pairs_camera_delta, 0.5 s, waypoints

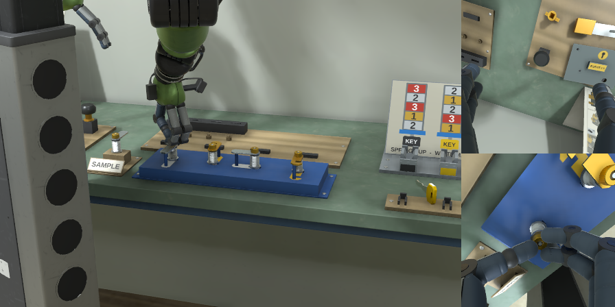R -124 -22 1466, 4 95 32, 52 25 -81, 2, tips 0 -9 127, 12 12 132, -12 9 130. L -364 -252 1630, 16 93 34, -98 11 15, 126, tips 0 75 145, 12 -74 147, -12 -74 147. Base. Camera 552, -1 -94 -35

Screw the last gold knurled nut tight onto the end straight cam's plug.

R: position x=-1 y=+2 z=+0 rotation rx=+0.5 ry=+6.1 rz=+2.7 grip=-2 thumb thumb_x=+0 thumb_y=+9 thumb_z=-4 index index_x=+0 index_y=-14 index_z=-9 middle middle_x=+0 middle_y=-11 middle_z=-7 | L: position x=+1 y=+0 z=+1 | base forward=+0 left=+0 turn_left=+0.0
